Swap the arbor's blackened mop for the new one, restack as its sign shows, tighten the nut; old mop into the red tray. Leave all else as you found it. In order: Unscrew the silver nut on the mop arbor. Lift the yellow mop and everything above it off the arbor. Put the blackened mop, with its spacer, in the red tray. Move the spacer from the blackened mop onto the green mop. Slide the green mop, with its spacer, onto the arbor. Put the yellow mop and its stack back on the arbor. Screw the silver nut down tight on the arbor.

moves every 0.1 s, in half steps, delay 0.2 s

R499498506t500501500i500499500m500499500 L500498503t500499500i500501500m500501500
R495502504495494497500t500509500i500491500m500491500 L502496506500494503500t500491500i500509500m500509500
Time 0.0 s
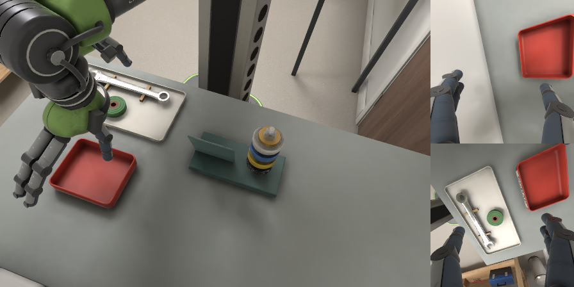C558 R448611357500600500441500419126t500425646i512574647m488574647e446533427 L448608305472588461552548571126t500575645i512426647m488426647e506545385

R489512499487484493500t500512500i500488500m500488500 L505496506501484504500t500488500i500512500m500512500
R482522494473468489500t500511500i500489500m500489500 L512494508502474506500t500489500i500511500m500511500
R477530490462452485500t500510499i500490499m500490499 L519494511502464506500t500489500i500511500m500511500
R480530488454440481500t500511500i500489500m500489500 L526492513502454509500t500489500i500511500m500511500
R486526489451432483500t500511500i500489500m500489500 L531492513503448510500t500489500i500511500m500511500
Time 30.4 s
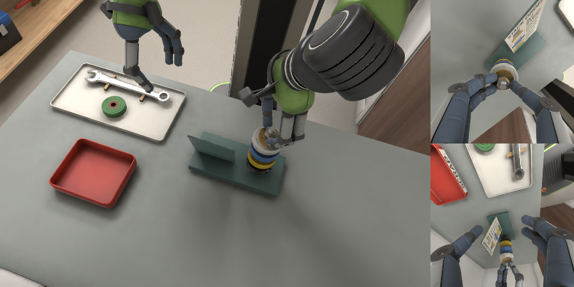C558 R479601356525596486549500587066t500458645i512541647m488541647e505569457 L531606326497600496479504598020t500521645i512484646m488485646e578527385

L501498502509374498500t500480491i500516494m500515494
L500498500509348498500t500486494i500513495m500507497
L502496499506338501500t500488495i500512496m500504499
L502496499504334502500i500511496
L503496497501332504500t500488496i500510497m500503499
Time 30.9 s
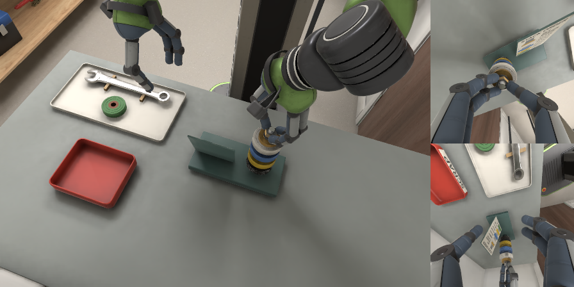C558 R480601356525596486549500587066t500458645i512541647m488541647e505569457 L531606327501600499422502563009t500515643i512486645m488492644e584539392

L503498497501330504500
L503498497498332504500
L505498496498338504500t500490496i500507497m500502499
L505498496495370504500t500496499i500503499m500501500
L505498496495412504500t500501500i500499500m500499500
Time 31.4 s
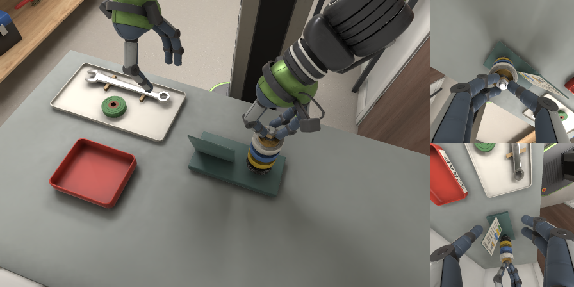C558 R479601356525596486549500587066t500458645i512541647m488541647e505569457 L531606327502600502405502468010t500516644i512487646m488492644e590552405

L506498498497486503500t500502500i500498500m500498500
L506498498498558501500t500503500i500497500m500497500
L504498499498614501500t500503500i500496500m500497500
L501498502498646501500
L500496503498660504500
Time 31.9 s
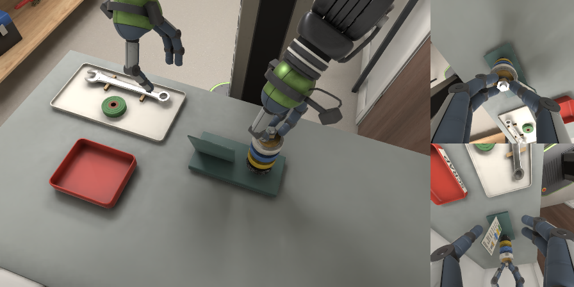C558 R480601356525596486549500587066t500458645i512541647m488541647e505569457 L531606326501600501417501444016t500520645i512485646m488488645e590555410

L498494504499664506500t500499499
L498494504499666506500
L501494504499666506500t500502501i500500501m500497502
L501494504497666505500i500503501m500499502
L503494507494664505500
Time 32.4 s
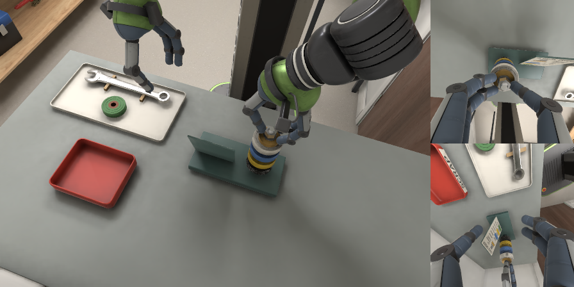C558 R480601356525596486549500587066t500458645i512541647m488541647e505569457 L531606326501600499416502555020t500522644i512482646m488486645e586542394

L502492509494638505500t500496499i500502499m500502499
L503492510497596503500t500499500i500501500m500501500
L501494507501520502500t500495500i500501500
L501496504506444498500m500499501
L501498502509384498500t500496500i500500501
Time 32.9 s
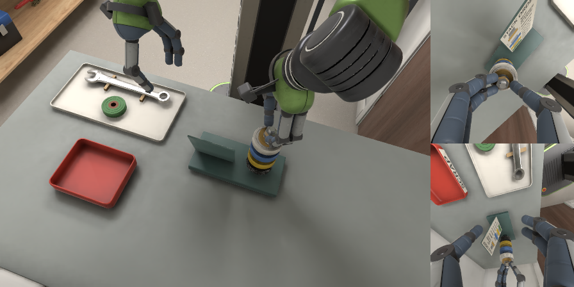C558 R479601356525596486549500587066t500458645i512541647m488541647e505569457 L531606326497600496481503598019t500521645i512484646m488486646e578527384

L501498502509352498500i500502499m500502499
L501498502506340501500t500491496i500508497m500508497
L500496503504336502500t500484493i500513495m500513495
L500496503503334503500t500486494i500510496m500510496
L501496502500332503500t500491497i500505498m500503499
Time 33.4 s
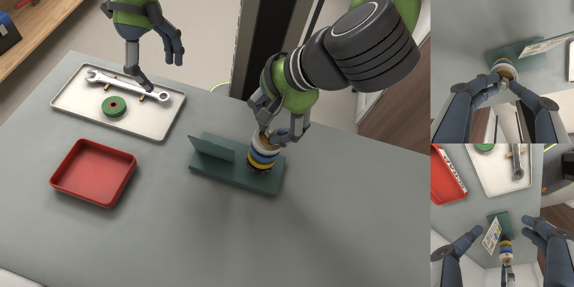C558 R480601356525596486549500587066t500458645i512541647m488541647e505570457 L531606326501600499418501557012t500518645i512488645m488490645e584539391

L502494499500334503500
L503494497497338503500t500492498i500504499
L503494497497364503500t500496499i500502500m500501500
L503496497495404504500t500500499i500500499m500501500
L503496497497472503500t500501500i500498500m500499500
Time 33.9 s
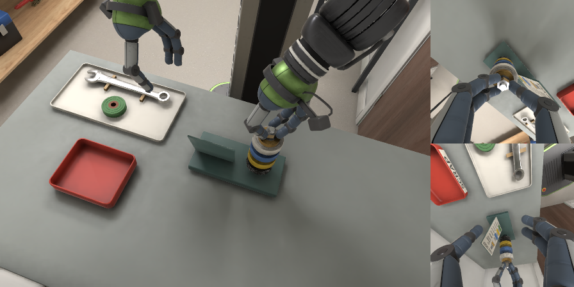C558 R479601356525596486549500587066t500458645i512541647m488541647e505569457 L531606326501600502412502452010t500518645i512489645m488491645e590553407

L503498500497546503500t500503499i500497499m500498499
L503498500497606500500t500504500i500496500m500497499
L501498502497642500500
L498496501498660501500m500498500
L498496501500666503500
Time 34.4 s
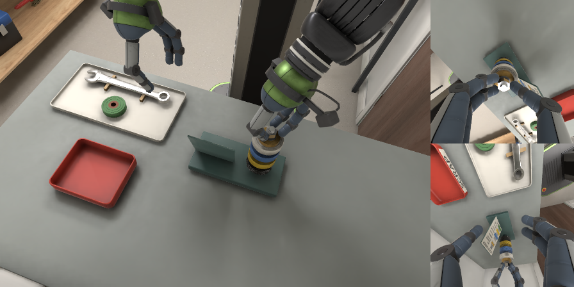C558 R480601356525596486549500587066t500458645i512541647m488541647e505569457 L532606326501600501410501456018t500522644i512486645m488488645e591555409

L498494504501666504500
L501494504499666506500i500498500m500498500
L501494507499666506500t500497501i500501502m500499502
L503494507494666505500
L502492509494644505500t500500501i500502501
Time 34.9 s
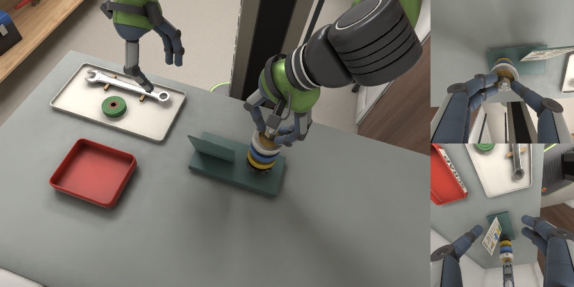C558 R480601356525596486549500587066t500458645i512541647m488541647e505569457 L532606326501600498427502569021t500523645i512483646m488485645e584538391

L502494509495606504500t500497499i500502499m500502499
L501494507501538502500t500487495i500510496m500510496
L501496504504458499500t500481492i500514494m500515494
L503498503509394498500
L501496502509356498500t500492497i500510496m500504499
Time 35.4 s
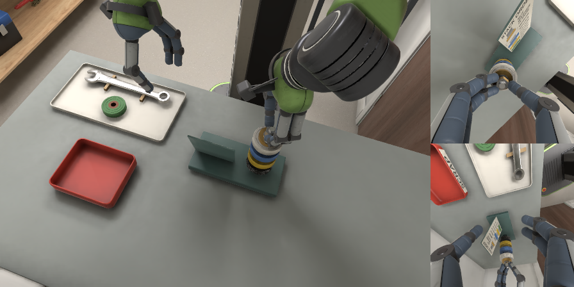C558 R479601356525596486549500587066t500458645i512541647m488541647e505569457 L531606326498600497476503597010t500516643i512486646m488491644e578527384

L501496502507340499500t500493498i500508497m500501500
L500496500506334501500t500492497i500509497m500502499
L500496500503332503500t500490496m500503499
L502496499501332504500t500489496
L502496499498334504500
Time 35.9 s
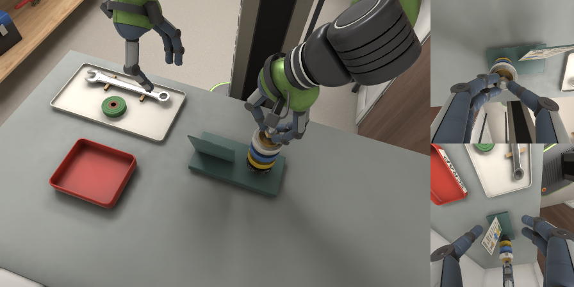C558 R479601356525596486549500587066t500458645i512541647m488541647e505569457 L531606326502600500409502542010t500517644i512487646m488492644e586542394

L503496497497336503500
L505496496497356503500t500494498i500505498m500502499
L503496495495392504500t500499500i500501500m500501500
L505496496495434504500t500501500i500498500m500498500
L505498496497466503500t500503500i500497500m500497500
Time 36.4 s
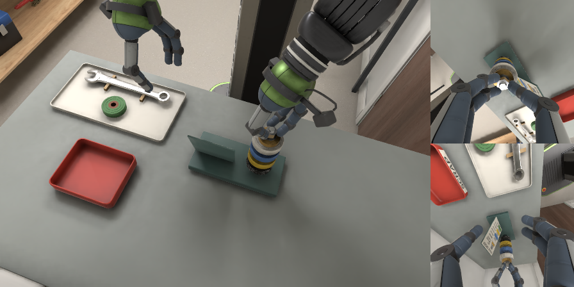C558 R479601356525596486549500587066t500458645i512541647m488541647e505569457 L531605326501600502419502442010t500517644i512487646m488492644e590554408

Lt500503500i500496500m500497500
L503498497497494500500t500502500
Lt500502500m500499499
Lt500499500
Lt500498500
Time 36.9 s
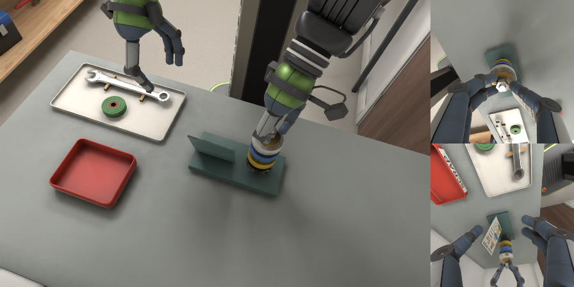C558 R480601356525596486549500587066t500458645i512541647m488541647e505569457 L531605326500600501433500426019t500521644i512483646m488486645e590555411

L501498502500520500500
L501498502500566500500m500502499
L501498502500610500500
L501498502500642500500
L501498502500656503500m500502500
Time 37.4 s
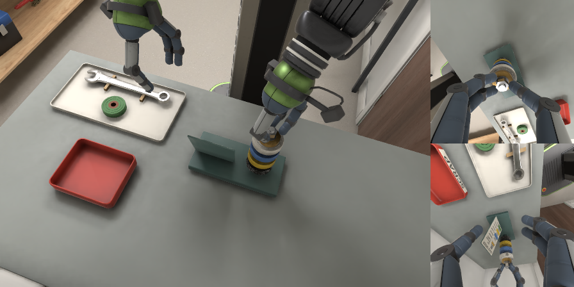C558 R480601356525596486549500587066t500458645i512541647m488541647e505569457 L531605326501600501416501445018t500519644i512483646m488486644e590554409

L500496503501664504500
L501496504501666504500t500498499m500501500
L501496504499666506500m500500501
L502494506498666504500t500501500m500496502
L503494507495666504500t500495499i500505499m500501501
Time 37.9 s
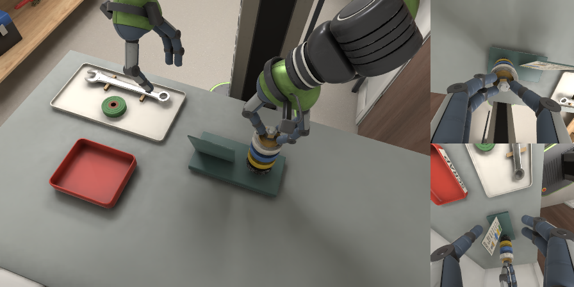C558 R479601356525596486549500587066t500458645i512541647m488541647e505569457 L531606326502600500407502537018t500520645i512483646m488488644e588546398

L505492509494650505500t500486495i500511496m500508497
L505494509495610504500t500478491i500516494m500515494
L505494506500548503500
L504494502504468499500i500513495m500510496
L503494500507402497500t500484493m500509497
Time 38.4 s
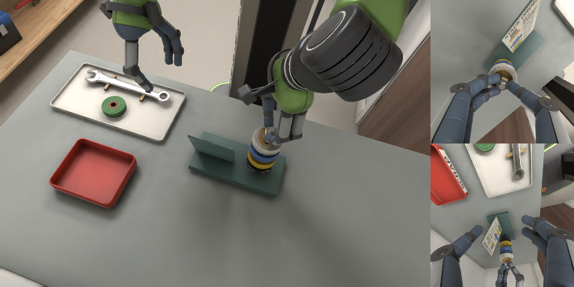C558 R479601356525596486549500587066t500458645i512541647m488541647e505570457 L531606326497600496477503597009t500516643i512488644m488491644e579528385

L502494499509360498500t500486494i500512496m500508497
L502494499507342499500i500510497m500506498
L502494499504334502500t500487495i500509497m500505498
L502494499503332503500t500487495i500507497m500504498
L503494497500330503500t500488496m500504499
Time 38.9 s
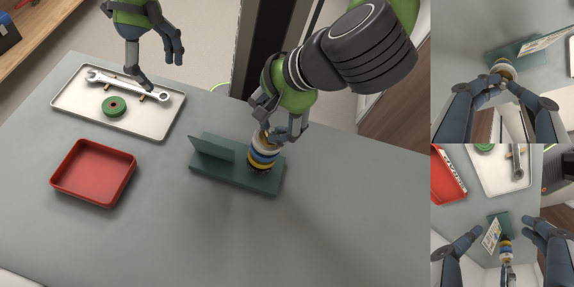C558 R480601356525596486549500587066t500458645i512541647m488541647e505569457 L531606326501600499422501562009t500516644i512490645m488492644e584537390

L503494497500332503500t500489496i500505498m500503499
L505494496498334504500
L503494495497350505500t500493498i500503499m500502499
L503494495495388504500t500498500i500501500m500501500
L503494495495444504500t500501500i500499500m500499500
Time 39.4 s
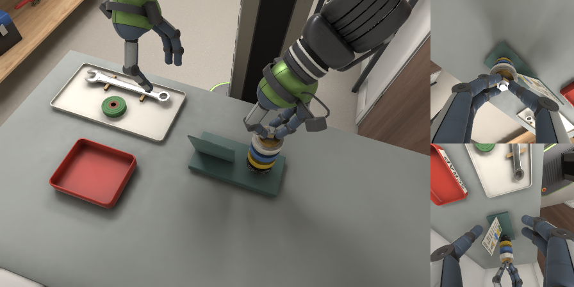C558 R479601356525596486549500587066t500458645i512541647m488541647e505569457 L531606326502600502409503458009t500517644i512490645m488491645e590552406

L503496497497520503500t500502500i500497500m500499500
L503498500497584503500t500504500i500496500m500498499
L503498500498630501500i500496500
L501498502497652503500m500499499
L498496501498662504500t500501499
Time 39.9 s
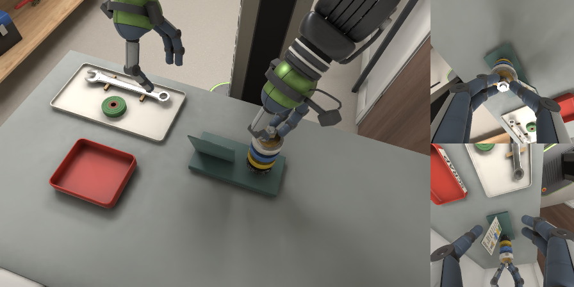C558 R480601356525596486549500587066t500458645i512541647m488541647e505569457 L532606326501600501409502458018t500521645i512486645m488487645e590553407

L498494504499666506500
L498494504499666506500
L499494506499666506500t500503501i500501502m500499502
L501494507497666505500t500499501i500499501m500499501
L502494509494656505500t500491498i500505499m500505499
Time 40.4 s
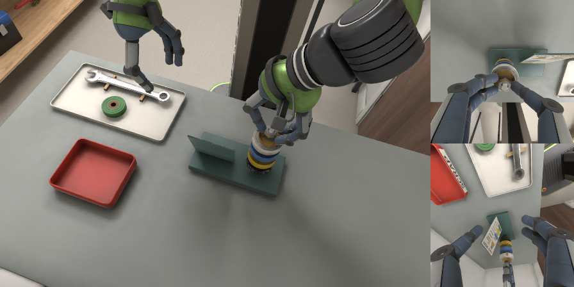C558 R480601356525596486549500587066t500458645i512541647m488541647e505569457 L532606326501600499421502562020t500523644i512485645m488486645e585540392

L503492510495618504500t500498501i500501501m500500501
L502494509497564503500t500499500i500501500m500500501
L502494506503484500500t500493497i500506498m500505498
L503498503506414498500t500483493i500515494m500514494
L501498502509368498500t500482492i500516493m500515493
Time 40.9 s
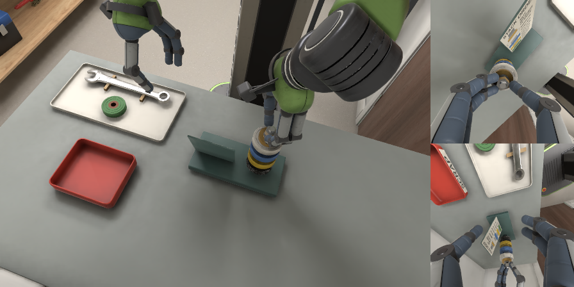C558 R479601356525596486549500587066t500458645i512541647m488541647e505569457 L531605326497600496477503597015t500519644i512486646m488488646e578527384

L500496500507346499500t500490497i500510497m500506498
L500496500506338501500t500489496i500510496
L500496500504334502500t500487495i500511496m500506498
L500498497501332504500t500485494
L500498497500332503500t500486495
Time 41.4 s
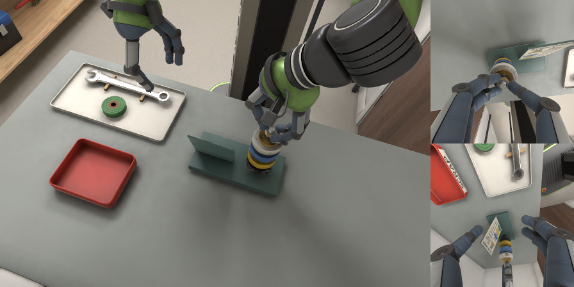C558 R480601356525596486549500587066t500458645i512541647m488541647e505569457 L531605326502600500407502537010t500518643i512489645m488492644e587544396

L502496496498334504500t500487495i500510496m500506498
L503496495497344503500t500491497i500508497m500504498
L503496495495380504500t500497499i500503499m500502499
L503496495494430502500t500501500i500499500m500499500
L503498495496508501500t500502500i500498500m500498500
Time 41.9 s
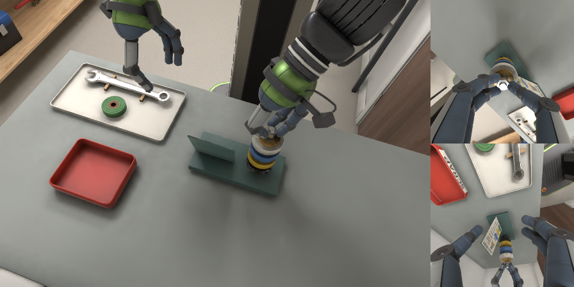C558 R479601356525596486549500587066t500458645i512541647m488541647e505569457 L531605326501600502421502438011t500517643i512488646m488491645e590554409

L505498496497576500500t500503500i500497500m500498500
L504498499498626501500t500503500m500498500
L503498500497650503500m500499499
L500496500498662504500
L498496501499666506500
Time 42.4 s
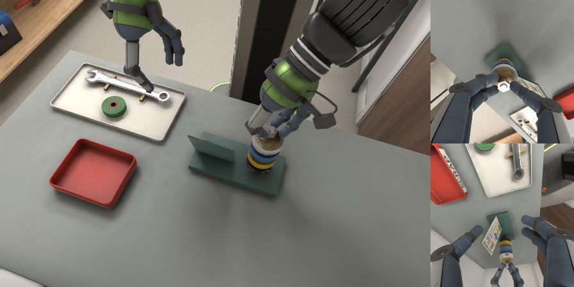C558 R480601355525596486549500587066t500458645i512541647m488541647e505569457 L532605326502600501404502474018t500522644i512485646m488488645e590552406

L498494504499666506500
L499494506499666506500t500504502i500501501m500498503
L501494507497666505500t500498500i500503499m500499501
L502494509494662505500t500490497i500509497m500506498
L503492510495628504500t500499500i500501500m500499500
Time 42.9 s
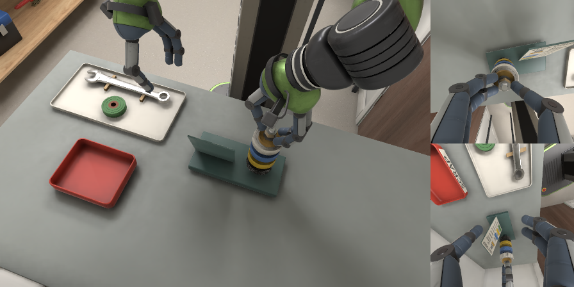C558 R480601356525596486549500587066t500458645i512541647m488541647e505569457 L531606325500600498434502575021t500524645i512485646m488486646e583536389

L505492509497578503500t500499500i500500501m500501500
L502494506503498500500t500492498i500506498m500505499
L501498504506426498500t500484494i500513494m500513495
L501498502509374498500t500482492i500516493m500514494
L500498500507348499500t500489496i500511496m500507497
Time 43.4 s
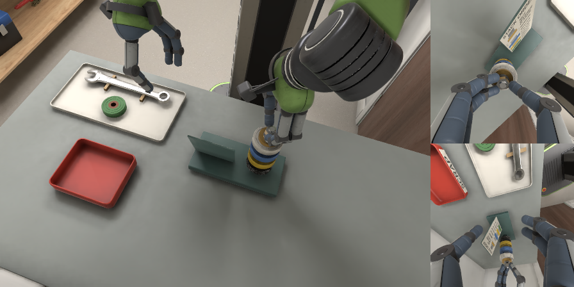C558 R479601356525596486549500587066t500458645i512541647m488541647e505569457 L531605326498600497468502595011t500517643i512488646m488491644e579528385

L500496500506338501500t500491496i500509496m500504498
L500496500504334502500t500489496i500510496m500505498
L500496497503334503500t500487495m500506498
L500496497500334503500m500506497
L502496496497334503500t500485495i500512496m500508497
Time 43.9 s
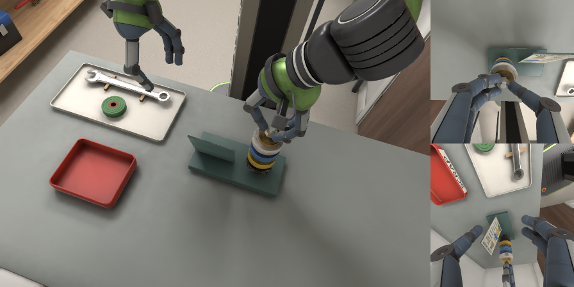C558 R480601356525596486549500587066t500458645i512541647m488541647e505569457 L531605326502600501405501531010t500518643i512489645m488493644e587544395

L502496493497340503500t500488496i500510497m500507498
L502496493495372504500t500495498i500504498m500503499
L504496492495414504500t500501500i500500499m500499500
L504498492494454502500t500502500i500498499m500498499
L505498493t500504500i500498499m500498499
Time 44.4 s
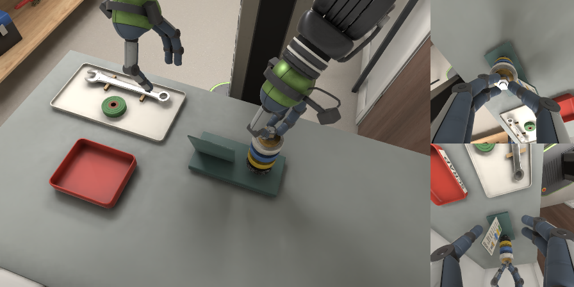C558 R479601356525596486549500587066t500458645i512541647m488541647e505569457 L531605326500600502427501432012t500518643i512488646m488491645e590555410

Li500498500
Lt500501500m500501499
Lt500498500
Lt500496500m500503499
L503496500499504498500
L503498500499538498500m500504499
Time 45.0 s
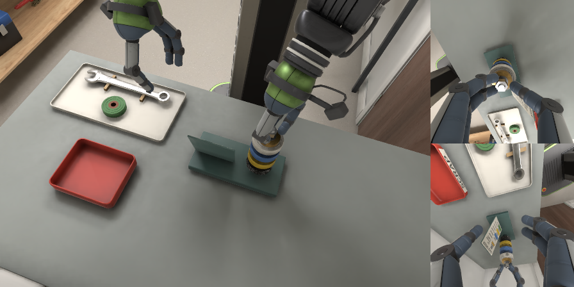C558 R480601356525596486549500587066t500458645i512541647m488541647e505569457 L531605326499600501433500425017t500520643i512485645m488486645e590555411

L501498502500584500500
L503498503500626500500m500505498
L503498503498650501500t500498499
L501498502500662503500
L501496502499666506500
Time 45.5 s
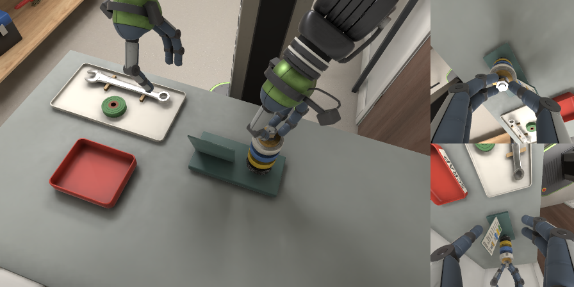C558 R479601356525596486549500587066t500458645i512541647m488541647e505569457 L531605326501600501408502460014t500519644i512485645m488489644e590553406

L501496502501668504500t500497499
L503494503499668506500t500503502i500499501m500496502
L504494505498668504500t500499500i500501500m500499501
L503494507495666504500t500489497i500508498m500505499
L503494510495636504500t500480492i500515494m500513495
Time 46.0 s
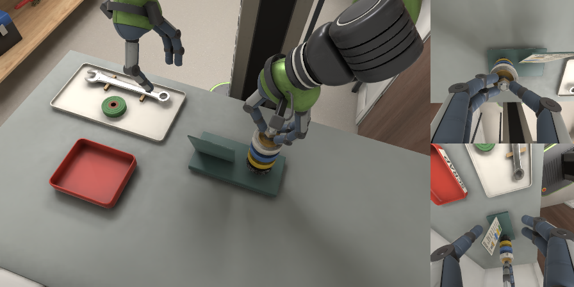C558 R479601356525596486549500587066t500458645i512541647m488541647e505569457 L531605326501600498423502563017t500520644i512485646m488488645e584537390

L506492511497590503500t500480491i500514494m500513494
L506494508501514502500t500481492i500510496m500515494
L505494503506440498500t500484493m500515494
L504494502509382498500t500485495i500508497m500514495
L504494502509352498500t500486495i500507497m500513495
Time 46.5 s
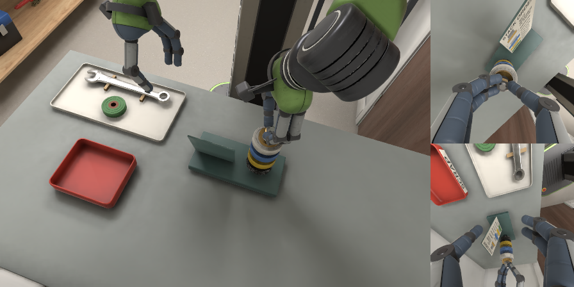C558 R479601355525596486549500587066t500458645i512541647m488541647e505570457 L531605326497600496476503597009t500516643i512491644m488489645e579528385

L503494503507338499500t500487495i500506498m500510496
L501494502506332501500t500488495i500504498m500509496
L501494502503330503500t500489496i500503499m500508497
L503496500501330504500t500490496m500507497
L502496499498332504500t500490497i500502500
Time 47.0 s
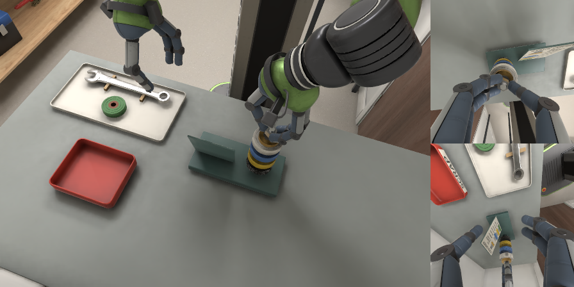C558 R479601356525596486549500587066t500458645i512541647m488541647e505569457 L531605326502600500407502536009t500517644i512492644m488490645e588546398

L503496497498336504500t500491497
L502494496497364505500t500496499i500501500m500504499
L502494496497406505500t500500499i500500499m500501500
L500496497495474504500t500502500i500498500m500499500
L500498500497548503500t500503500i500496500m500499499
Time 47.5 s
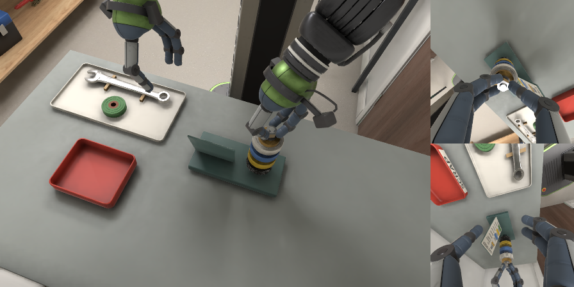C558 R479601356525596486549500587066t500458645i512541647m488541647e505569457 L531605326501600502422502438010t500518644i512492644m488489646e590555410

L501498502498606501500t500504500i500495500m500498499
L501498502500642503500
L500496503500658503500t500498501i500496502m500499500
L497494503499664506500t500498502m500498501
L497494505499648506500t500499500m500501500
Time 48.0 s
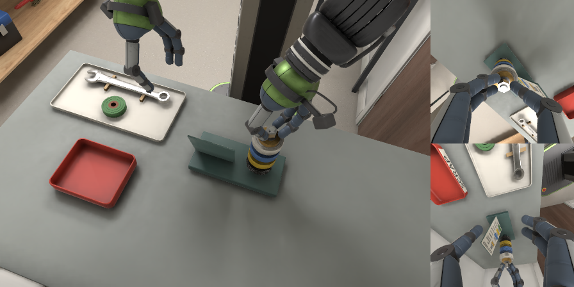C558 R480601356525596486549500587066t500458645i512541647m488541647e505569457 L532605326502600501403502476019t500522644i512487644m488485646e590551404

L499494506501618507500t500491496i500506498m500508497
L501494504501554504500t500481491i500515494m500517494
L501496502501472502500t500480491i500517493m500517493
L503496500500402500500i500512495m500514495
L503496500500360500500t500488496i500507498m500508497
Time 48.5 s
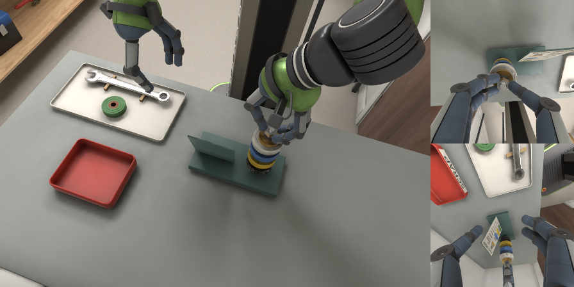C558 R479601356525596486549500587066t500458645i512541647m488541647e505569457 L531605326500600500414500551011t500517643i512489645m488489645e586542394

L502496499498342501500i500506498
L503496497500334503500i500507498m500508497
L502496496498350504500t500493498i500504499m500504499
L502496496495380504500t500499500i500500499m500501500
L502496496495418504500t500501500i500498500m500499500
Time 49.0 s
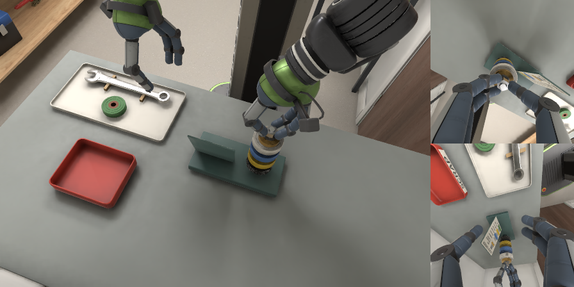C558 R479601356525596486549500587066t500458645i512541647m488541647e505569457 L531605326502600501404502473009t500517643i512491645m488491645e590552405

Lt500503499i500497499m500498499
Lt500503499i500497500m500498499
L502498499
Lt500500501i500498500
Lt500497500i500499500m500502499
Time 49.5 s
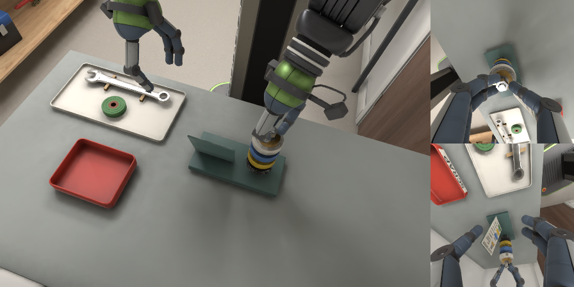C558 R480601356525596486549500587066t500458645i512541647m488541647e505569457 L531605326499600501433500426016t500520643i512488644m488486645e590555411

hold
Lt500507501i500487501m500488500
Lt500519502i500477502m500479501
Lt500522502i500475502m500473501
hold
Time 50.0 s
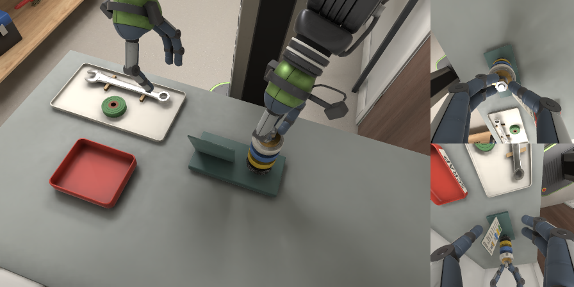C558 R479601356525596486549500587066t500458645i512541647m488541647e505569457 L531605325499600500433500426018t500519643i512484645m488484645e590555411

Lt500508500m500491500
hold
Li500498500
Lt500501500
L501498502501500502500
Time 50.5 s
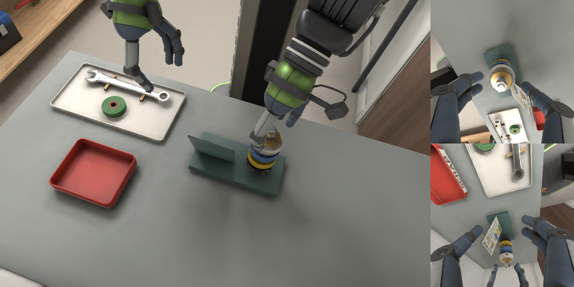C558 R480601356525596486549500587066t500458645i512541647m488541647e505569457 L531605325499600500433500426065t500542645i512459647m488459646e590555411

L503498500505502503500
L504500502508506507500
L506500501512510511500
L506500501514512514500
L506500501515514516500
L504502502515514516500
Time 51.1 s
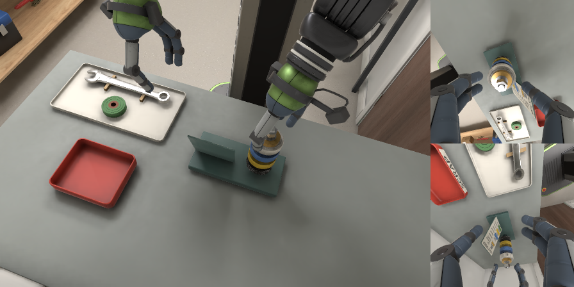C558 R479601356525596486549500587066t500458645i512541647m488541647e505569457 L531605325495600506430500429066t500542645i512459647m488459646e591555409

L506504501517514517500
L504508499515514516500
L504516499514512514500
L503534500510508510500
L503554503
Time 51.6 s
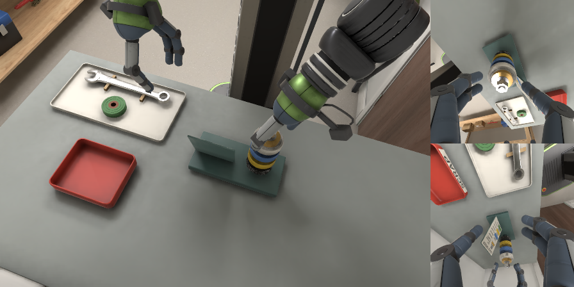C558 R480601356525596486549500587066t500458645i512541647m488541647e505569457 L531606325485597517424500436066t500542645i512459647m488459646e592552404

L503570503503502503500
L503580503
L503580503
L503572503
L501554502
